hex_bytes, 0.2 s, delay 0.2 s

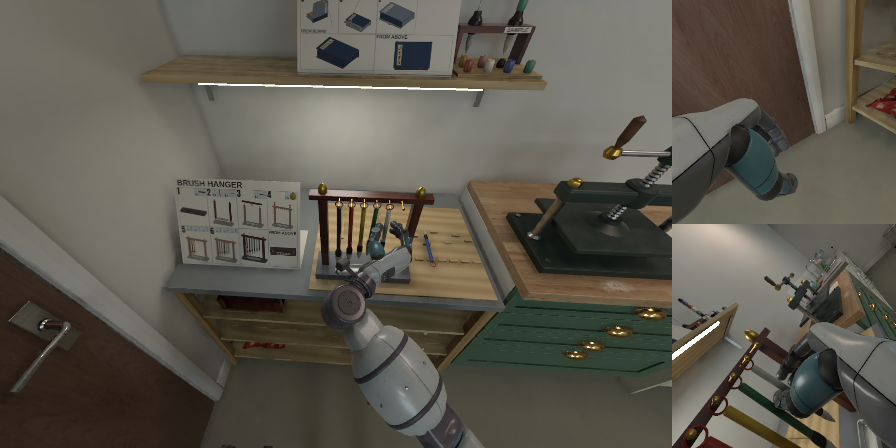R 137 488 484, 4 3 100, 100 -4 -3, 17, tips 21 40 153, 30 76 154, 5 77 155. L -329 1172 74, -1 97 25, 97 7 -22, 40, tips 21 -27 153, 30 -88 154, 6 -88 155. Base. Camera 1537, 0 70 72, 100 0 0

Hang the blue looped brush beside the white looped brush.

7E48496F69377D06BFDB580080080080180F800800800800800800800800800800A94800800800800800800800800800800800800
